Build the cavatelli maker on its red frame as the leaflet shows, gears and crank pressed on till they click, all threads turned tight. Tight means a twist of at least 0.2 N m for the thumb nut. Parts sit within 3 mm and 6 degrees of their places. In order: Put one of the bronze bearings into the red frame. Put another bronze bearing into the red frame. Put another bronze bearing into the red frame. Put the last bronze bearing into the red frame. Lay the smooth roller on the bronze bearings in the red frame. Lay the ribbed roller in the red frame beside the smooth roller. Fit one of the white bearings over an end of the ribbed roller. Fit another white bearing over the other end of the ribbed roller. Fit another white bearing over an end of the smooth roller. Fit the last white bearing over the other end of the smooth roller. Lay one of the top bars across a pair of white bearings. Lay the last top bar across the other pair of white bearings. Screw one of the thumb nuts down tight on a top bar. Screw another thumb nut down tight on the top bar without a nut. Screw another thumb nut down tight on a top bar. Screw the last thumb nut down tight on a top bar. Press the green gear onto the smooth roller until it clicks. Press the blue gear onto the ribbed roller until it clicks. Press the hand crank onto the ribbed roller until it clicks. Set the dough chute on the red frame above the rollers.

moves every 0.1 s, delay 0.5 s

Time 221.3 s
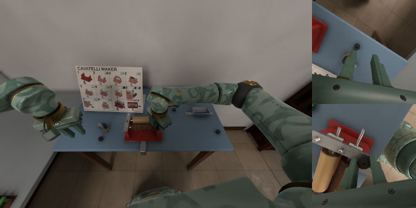C548 R506617317502600501555500417024e578558316 L423598300500600499405500468029e373520253

R503500500501533500500
R503500500500513500500
hold
hold
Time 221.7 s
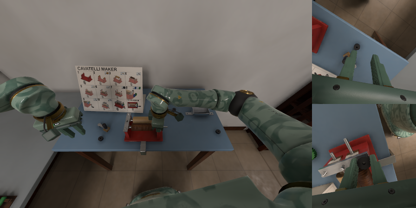C548 R506617316501600501475501403024e578566313 L423598300500600499405500468029e373520253

R501500500500500500500
hold
hold
hold
